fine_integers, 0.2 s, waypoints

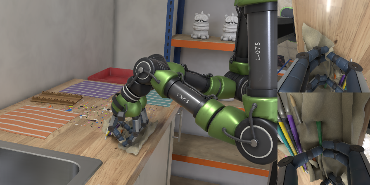R 398 -5 914, 3 0 -100, -100 -5 -3, 0, tips 0 -11 129, 12 5 131, -12 4 132. L 376 96 925, -2 -8 -100, 100 6 -3, 0, tips 0 14 143, 12 3 144, -12 4 145. Base. Camera 86 950 1330, 28 -92 -27, -95 -30 5
39789,-517,91358,-22614,21475,-271,0,0,-1077,12921,1152,525,13108,-1151,440,13182,37614,9557,92528,21266,22563,-1118,0,0,1379,14301,1151,289,14397,-1152,358,14455,0,0,0

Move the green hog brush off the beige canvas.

39850,-707,91758,-22567,21517,-244,0,0,-710,12783,1152,215,12967,-1152,46,12962,37627,9580,92415,21269,22570,-1140,37,0,-298,13480,1152,1480,13773,-1151,1687,13703,-8,29,0
